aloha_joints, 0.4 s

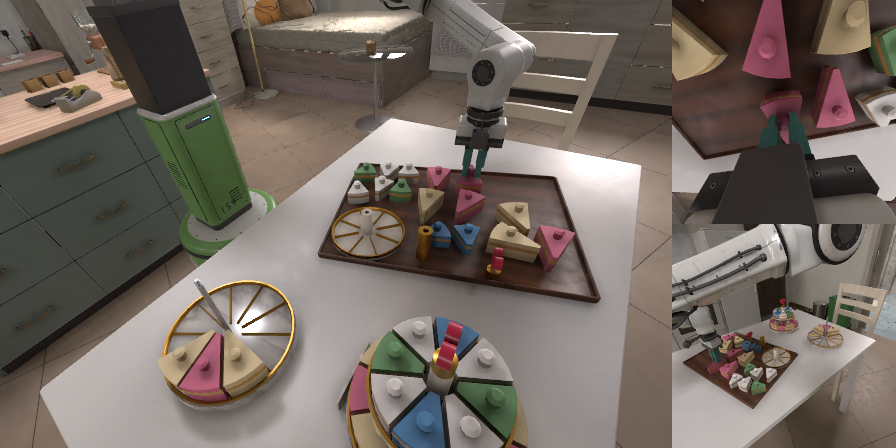R joints -74 76 114 84 -77 -65 58, 739 223 63, 0 0 -100, -96 -28 0, 16. Torso joints 490. Base. Camera 894 -450 484, -50 56 -66, 80 60 -10
[-1.287, 1.318, 1.990, 1.459, -1.347, -1.137, 1.011, 0.17, 0.490, 0.000, 0.000, 0.000]

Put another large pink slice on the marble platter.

[-1.307, 1.407, 1.961, 1.590, -1.389, -1.187, 0.948, 0.12, 0.490, 0.000, 0.000, 0.000]
